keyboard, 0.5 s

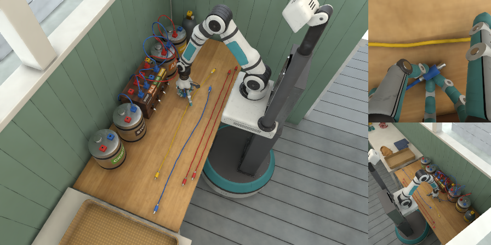R -1 1378 1046, 1 100 -10, -100 0 -10, 14, tips 0 -16 145, 101 -33 139, 7 13 146, -7 13 146, -102 -33 138. Base. Camera 1395, 0 86 51, 100 0 0

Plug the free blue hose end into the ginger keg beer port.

> z9 thumb 0 -6 0 middle 4 4 0 ring -4 5 -1
